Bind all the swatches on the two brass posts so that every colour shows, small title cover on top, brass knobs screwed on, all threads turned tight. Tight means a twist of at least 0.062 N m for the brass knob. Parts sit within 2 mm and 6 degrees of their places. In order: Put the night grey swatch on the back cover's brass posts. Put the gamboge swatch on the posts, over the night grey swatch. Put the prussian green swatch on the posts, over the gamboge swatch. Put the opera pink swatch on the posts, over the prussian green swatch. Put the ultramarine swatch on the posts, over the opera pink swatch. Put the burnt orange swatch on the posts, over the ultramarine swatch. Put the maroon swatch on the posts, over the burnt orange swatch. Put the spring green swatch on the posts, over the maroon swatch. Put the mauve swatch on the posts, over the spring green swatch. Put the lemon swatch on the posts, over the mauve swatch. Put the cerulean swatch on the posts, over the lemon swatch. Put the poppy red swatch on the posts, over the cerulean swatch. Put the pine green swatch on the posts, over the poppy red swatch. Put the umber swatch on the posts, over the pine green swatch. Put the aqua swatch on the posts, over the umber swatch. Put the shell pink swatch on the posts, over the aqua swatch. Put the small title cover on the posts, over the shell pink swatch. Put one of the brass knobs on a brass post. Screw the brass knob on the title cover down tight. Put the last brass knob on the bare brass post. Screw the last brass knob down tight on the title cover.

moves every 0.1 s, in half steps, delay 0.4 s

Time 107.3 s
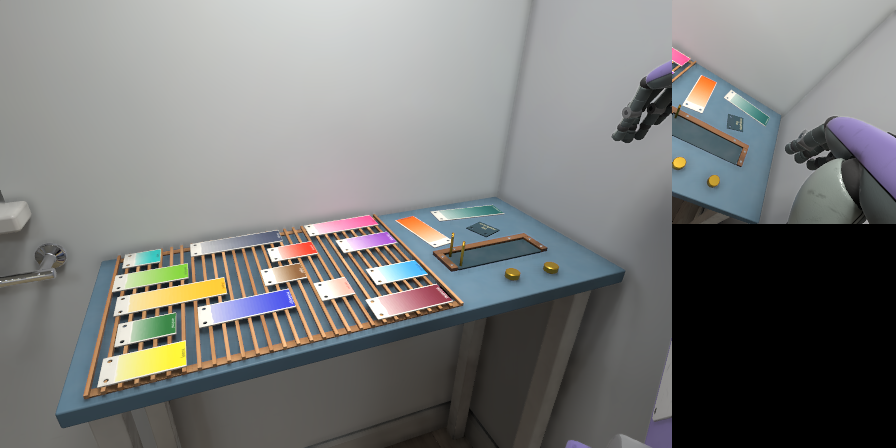C526 R600537382500600500489500599093t515490622i521603619m504605623r487605619l472601598e596503339

hold
Rm500499500
Ri498500500m500485501r500493502l500498501
Ri496500500m500461494r500464501l501481507
Ri495500500m501443477r501442485l504457503
Rm502450466r503440464l509440482
Rm502471471r504463462l509453467
Rm501490484r503485473l507476471
Rm501497494r501496488l502495487
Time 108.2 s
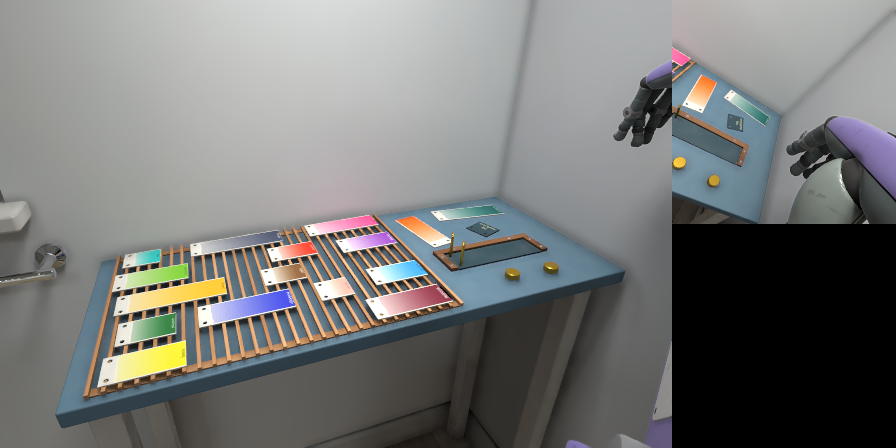C526 R600537382500600500489500599079t515490622i518603619m504565617r487569620l473581605e596503339

Rr500499494l502498494
R497504508t500501500i500499500l501499497
R493512522t500512502i500490503m500499498r500499496l501499497
R485522545t500502500i500499500m500500499r500500499l501500499
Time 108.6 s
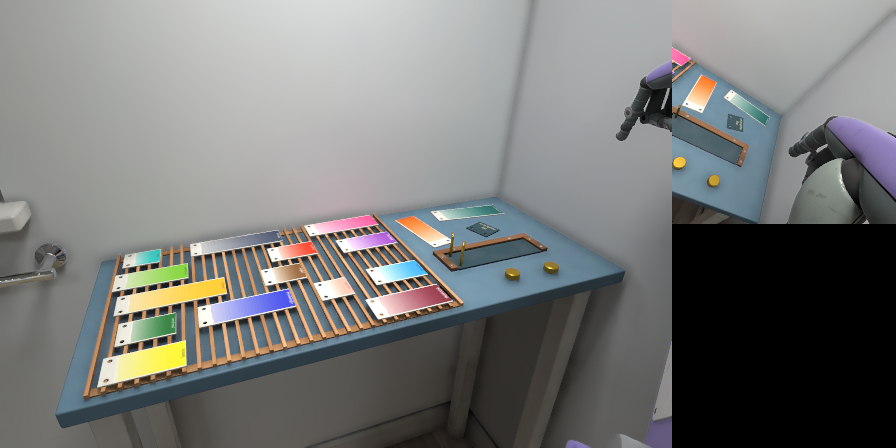C526 R600537382500600500489500599065t515490622i516603619m506537588r491532581l481534574e596503339

R476534568t500507501i500495501r500500499
R465542586t500497499i500503499m500500501r500500501
R458550595
R452550597
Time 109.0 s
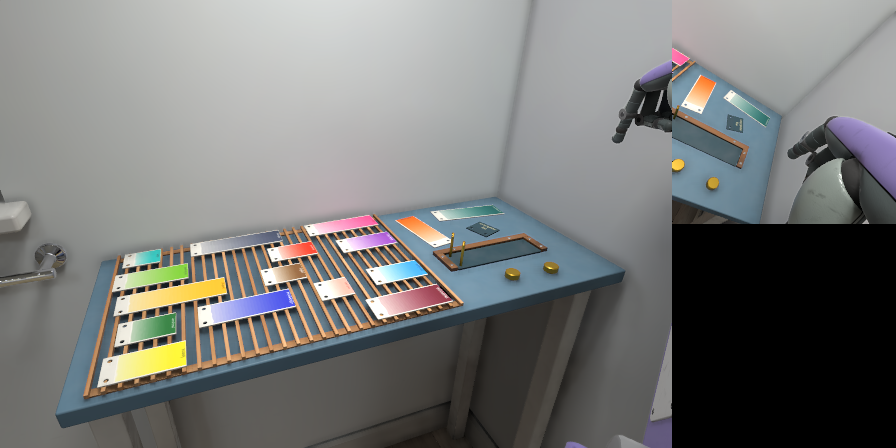C526 R599539386500600500489500599055t515496623i516598620m506536586r491531577l481532570e595505343

R446550598
R440548596t500499500r500500499
R436548592
R433546584
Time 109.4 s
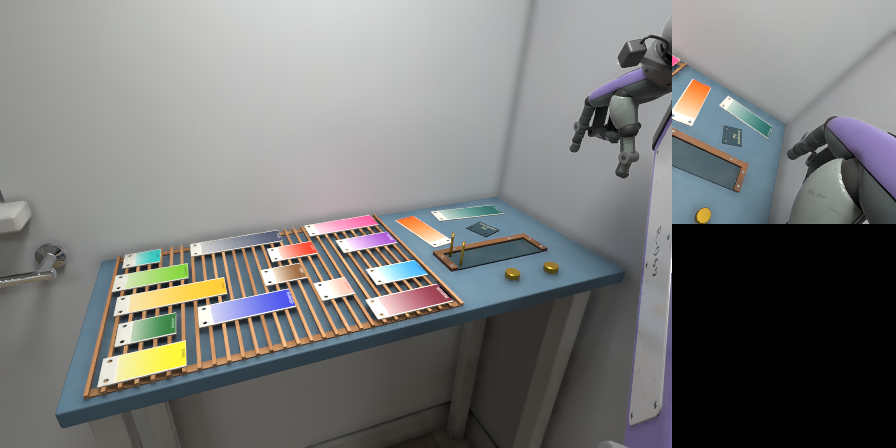C526 R593547401500600499489501599058t515494622i516600620m506536587r491531578l482532570e591510354

R435542576
R444534562
R457526547
R474514528
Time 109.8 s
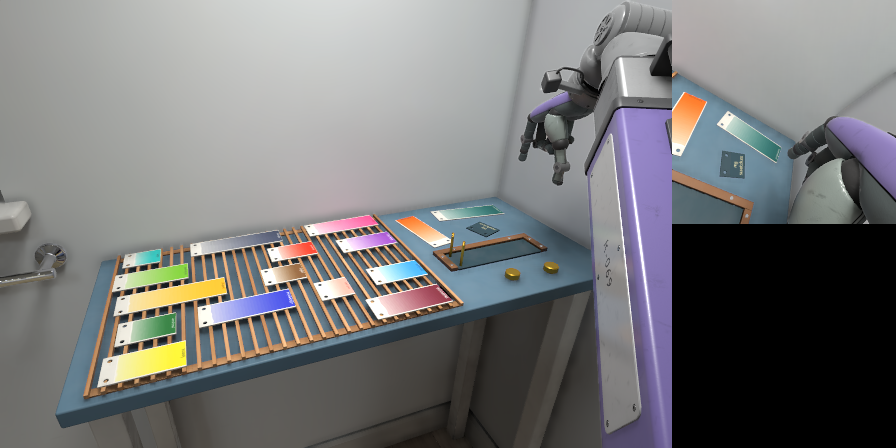C526 R581557420500600499489501599060t515493622i516601619m506536587r491531578l482532570e582517370

hold
hold
hold
hold
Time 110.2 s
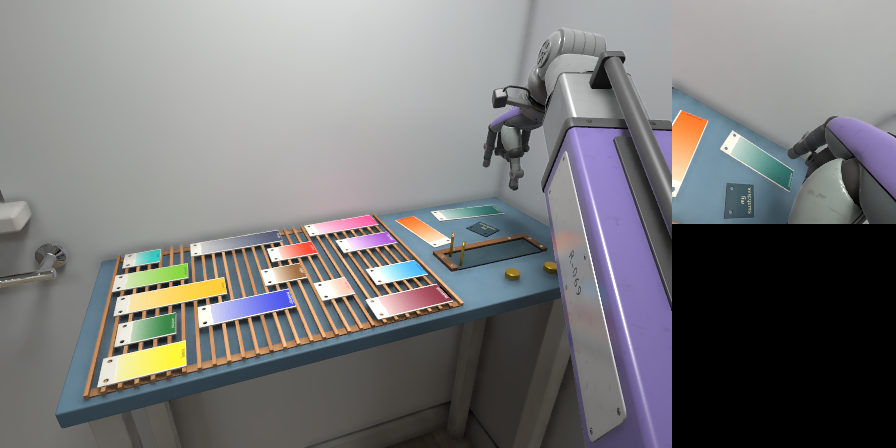C526 R571564432500600499489501599060t515493622i516601619m506536587r491531578l482532570e573523382

hold
hold
R502498498
hold
hold
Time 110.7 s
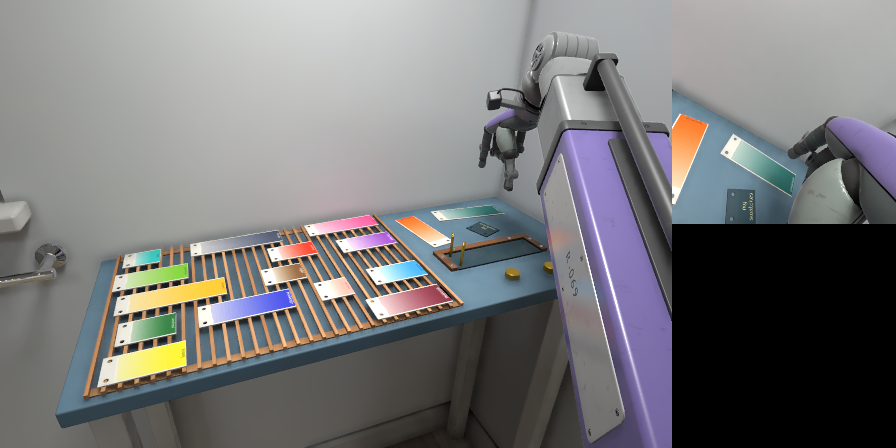C526 R570564432500600500489500599060t515493622i516601619m506536587r491531578l482532570e572523382

hold
B499500502
B490500511
B475499526
B459497542
R502494494 B450496552
B447496554
B452497551
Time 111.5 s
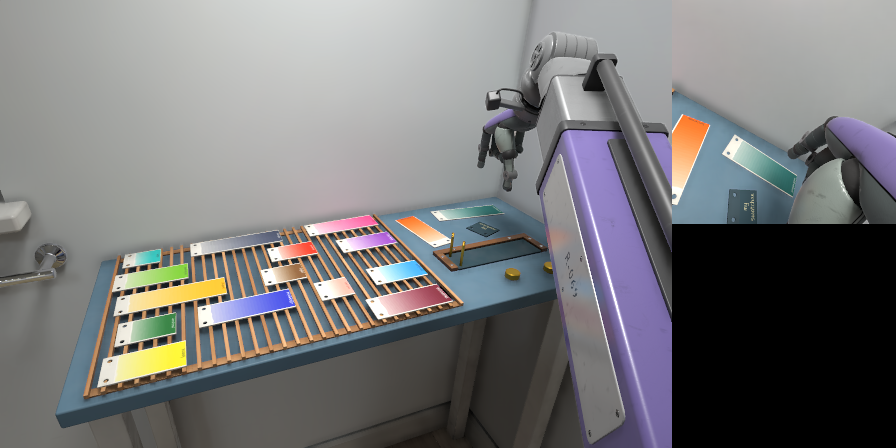C526 R569564431500600500488500599060t515493622i516601619m506536587r491531578l482532570e571523381

B463498539
B479499523
hold
hold
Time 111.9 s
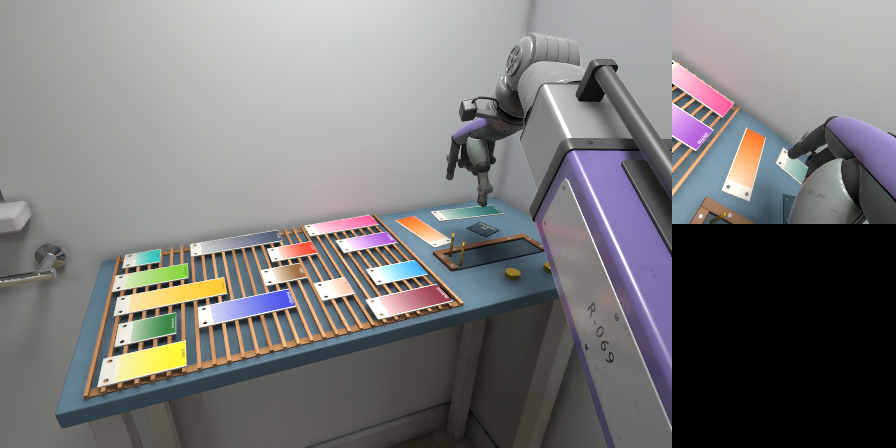C526 R549564412500600500474500597060t515493622i516601619m506536587r491531578l482532570e559523363

hold
hold
hold
R500496498
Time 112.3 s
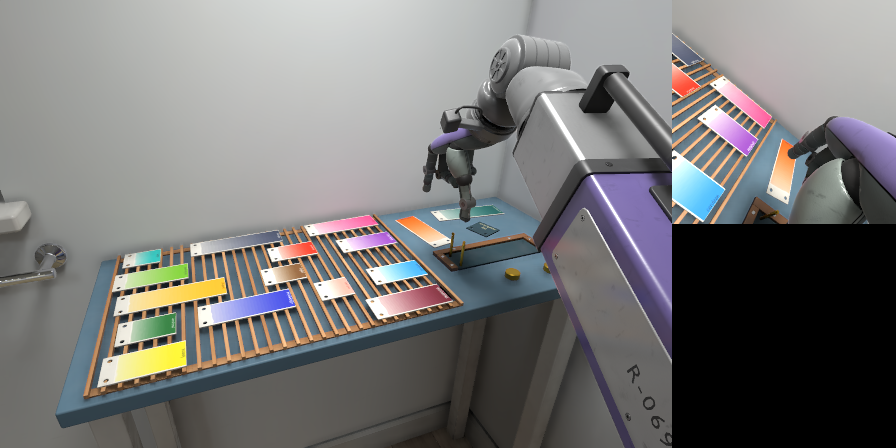C526 R540564401500600500467500594060t515493622i516601619m506536587r491531578l482532570e553523353

R500490500e498492502
R500482500e498484502
R502472500e500472500
R502464498e500466500
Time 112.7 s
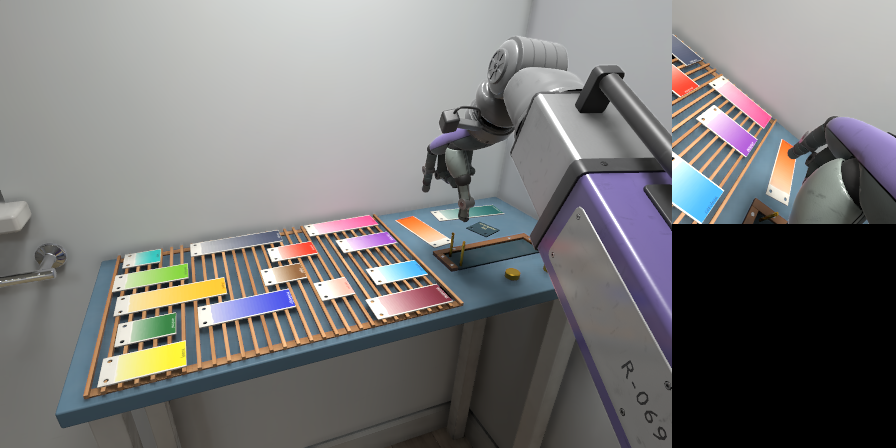C526 R540564402500600500467500594060t515493622i516601619m506536587r491531578l482532570e553523353

R502454498e500456500
R500446498e500448500
R500438498e500442500
R500448498e500450500
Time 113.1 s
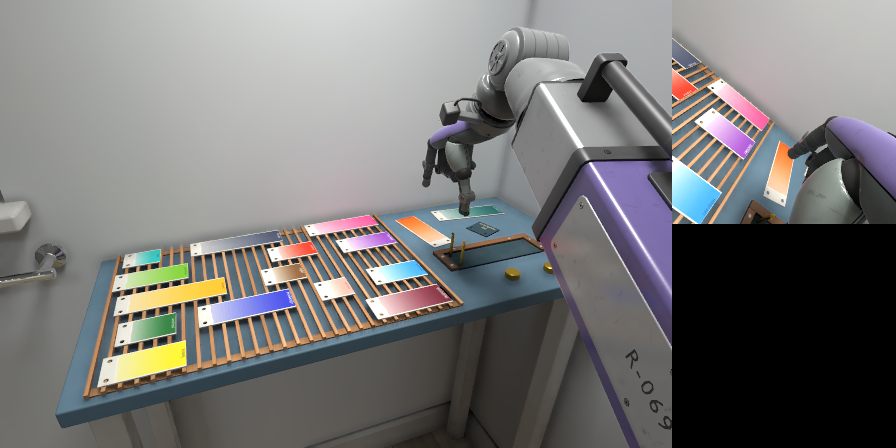C526 R540560402500600500467500594060t515493622i516601619m506536587r491531578l482532570e553518354

R500452500e498452500
R502454500e500454500
R502458500e500458500
R502462498e500462500
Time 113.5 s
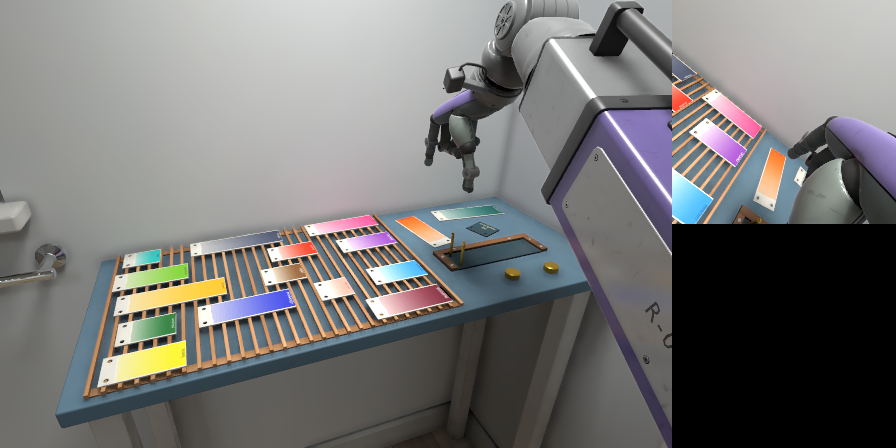C526 R540551402500600500467500594060t515493622i516601619m506536587r491531578l482532570e553510353

R500456498e500458500
R500450498e500452500
R500450500e500450500
R500450500e500450500
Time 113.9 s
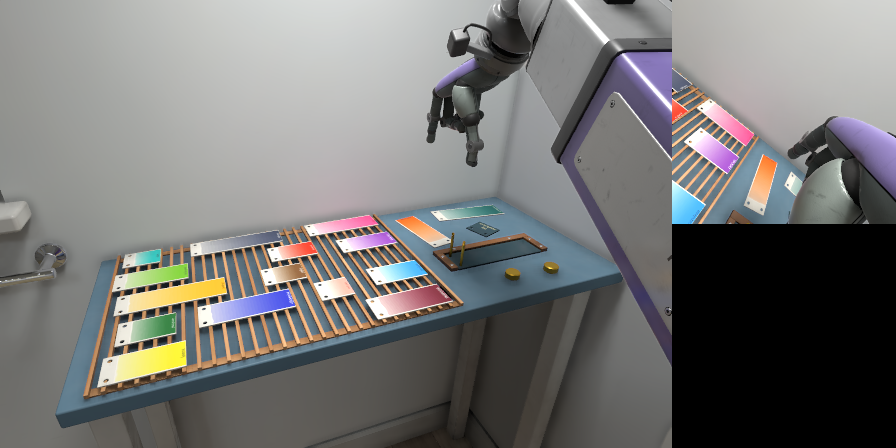C526 R540542402500600500467500594060t515493622i516601619m506536587r491531578l482532570e553501354

R500448498e500450500
R502448498e500448500
R502448498e500450500
R502450500e500450500
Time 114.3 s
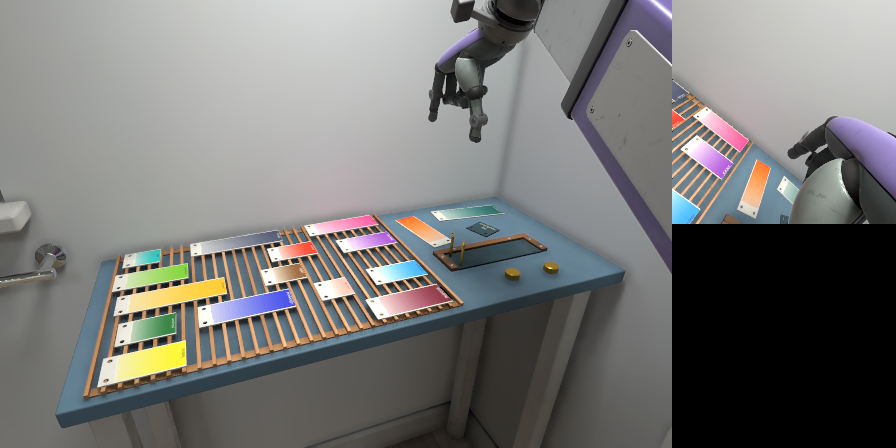C526 R540532402500600500467500594060t515493622i516601619m506536587r491531578l482532570e553490354

R500450498e500452500
R500450498e500452500
R500448498e500450500
R500448500e498448500
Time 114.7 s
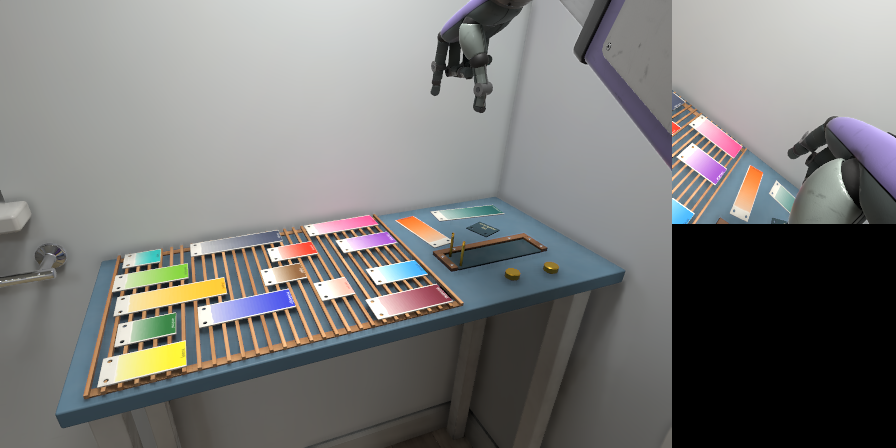C526 R540523402500600500467500594060t515493622i516601619m506536587r491531578l482532570e553483354

R502448500e498450502
R502452498e500454500
R502456498e500458500
R500456498e500458500
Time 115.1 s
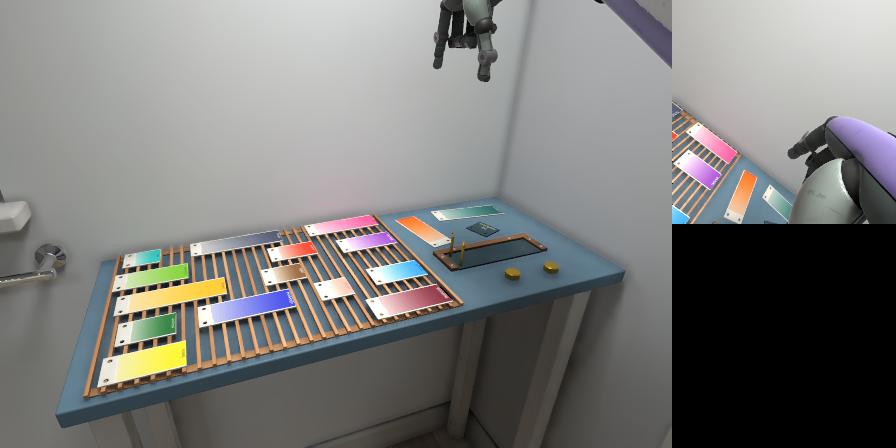C526 R540512402500600500467500594060t515493622i516601619m506536587r491531578l482532570e553470354

R500456500e500456500
R500458498e500458500
R502464498e498462498
R502472498
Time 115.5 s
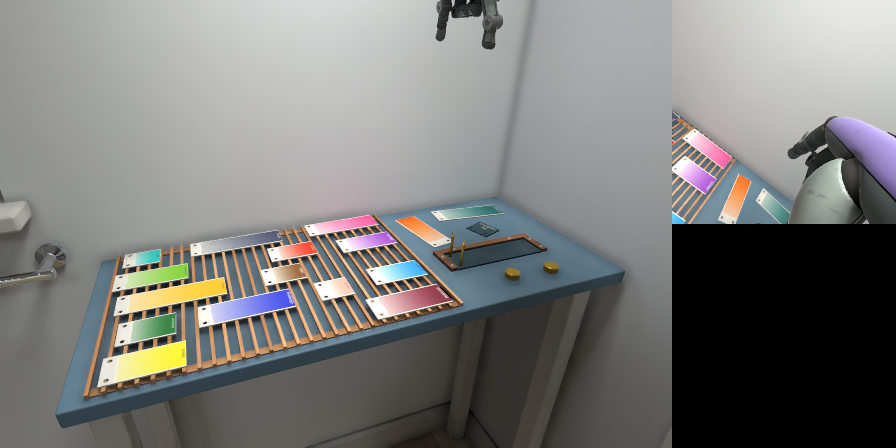C526 R540503402500600500467500594060t515493622i516601619m506536587r491531578l482532570e553462354

R502484500e500484500
hold
hold
R500496498
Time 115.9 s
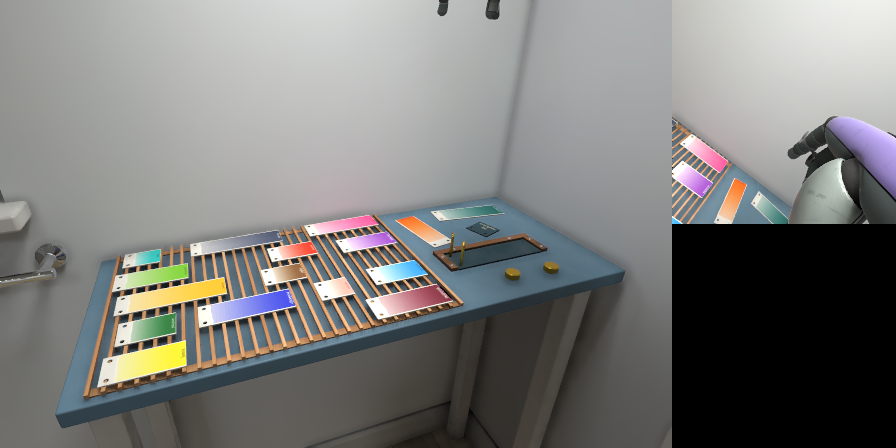C526 R540496402500600500467500594060t515493622i516601619m506536587r491531578l482532570e553456353

hold
hold
R490510500
R475526502
